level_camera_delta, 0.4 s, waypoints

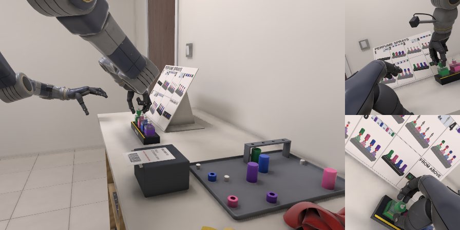R -146 227 1008, 0 100 0, 93 0 37, 28, tips 15 25 124, 23 68 125, 6 69 125, -10 40 66, -21 39 60. L -364 221 1111, 73 66 -16, -67 66 -33, 96, tips 15 12 123, 21 -106 124, 4 -106 125, -13 -107 122, -28 -104 102. Base. Camera 1149, 0 24 97, 100 -1 0

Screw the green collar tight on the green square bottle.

R500499497499400501499t500500500i500500500m501500501r500500500l500500500 L501500500500500500500 B500500500
